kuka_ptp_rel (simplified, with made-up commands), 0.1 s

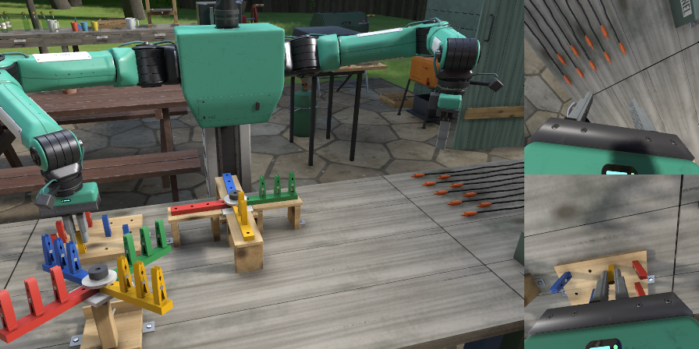R joints 102 68 -115 102 -88 76 34, 551 -430 58, 0 0 -100, 0 -100 0, 11. L joints 116 71 -111 101 -81 92 -99, 544 458 195, 0 0 -100, 78 -63 0, 68. Torso joints 570. Base. Camera 1353 -202 566, -87 21 -44, 24 97 -1

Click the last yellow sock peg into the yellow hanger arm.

R: PTP_REL {A1 0.83, A2 -0.17, A3 0.64, A4 0.18, A5 0.58, A6 1.29, A7 0.26}
R: GRIP(0.1)
